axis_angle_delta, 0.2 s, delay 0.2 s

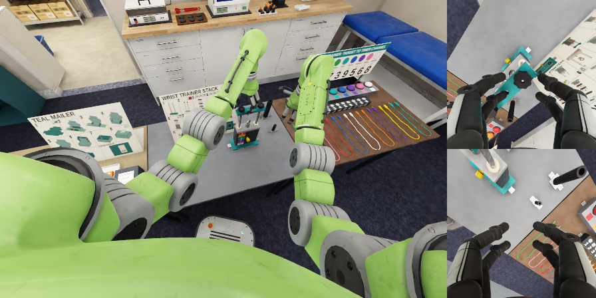R 655 -198 264, 12 0 -99, 94 -32 11, 40, tips 19 -28 147, 18 28 147, -18 28 147, -18 -28 146. L 622 22 310, -1 0 -100, 37 93 0, 53, tips 19 34 147, 18 -34 147, -18 -34 147, -18 34 146. Base. Camera 101 12 807, 49 10 -87, 19 -98 0

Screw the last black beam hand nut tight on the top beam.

right position: 0.0 0.0 0.0; rotation: 0.15 0.99 0.01 0.1; gripper: 3.9; thumb: 0.0 -0.1 -0.1; index: 0.0 0.0 0.0; middle: 0.0 0.1 0.0; ring: 0.0 0.0 0.0
left position: 0.4 -0.1 0.2; rotation: 0.19 -0.64 -0.74 0.7; gripper: 5.3; thumb: 0.0 0.0 0.0; index: 0.0 0.0 0.0; middle: 0.0 0.0 0.0; ring: 0.0 0.0 0.0
base: 0.0 0.0 0.0
